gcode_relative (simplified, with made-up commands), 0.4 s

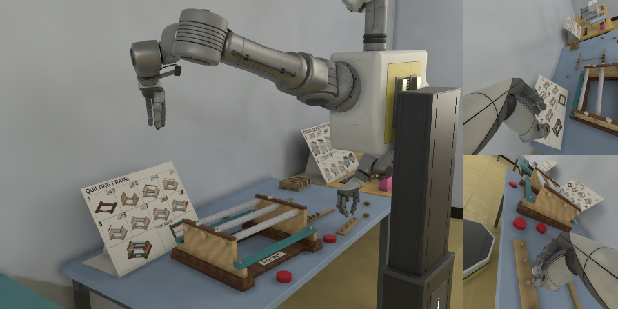R 344 -385 59, 0 0 -100, 50 87 0, 13, tips 16 34 135, 26 65 136, 6 62 135, -11 44 64. L 534 427 530, 0 0 -100, -76 64 0, 28, tips 15 -28 134, 25 -73 135, 7 -73 135, -11 -73 131. Base. Camera -598 1245 739, 69 -69 -22, -71 -70 -3

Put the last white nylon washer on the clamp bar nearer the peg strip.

T1 G91 G1 X21.0 Y67.5 Z52.1 A-0.2 B0.3 C6.6 S0.4
T1 M100 (thumb) -0.1 1.9 -1.4
T1 M100 (ring) 0.0 0.7 -1.9
T2 G91 G1 X0.0 Y0.4 Z-0.1
